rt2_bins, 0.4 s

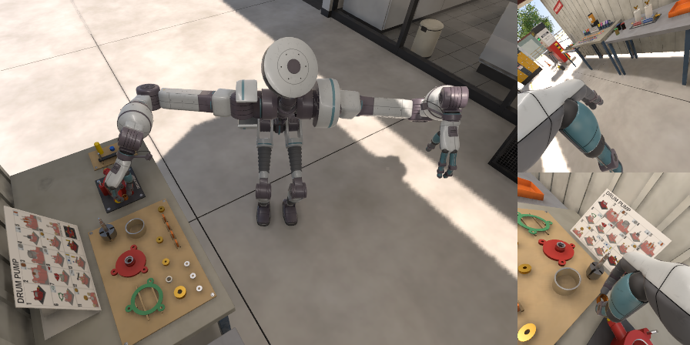R 544 -707 122, 4 -3 -100, 78 -63 5, 7, tips 21 40 154, 24 78 155, 9 56 78. L 508 568 259, 0 0 -100, -100 0 0, 119, tips 21 14 152, 30 -130 154, 6 -130 154. Base. Camera 1401 -158 1230, -66 1 -75, 2 100 0

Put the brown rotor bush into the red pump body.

0 69 84 129 128 128 128 255 128 128 128 128 128 128 128 128 128 128 128 128 128 128 128 0 128 128 128 128 128 128 128 128 128 128 128 128
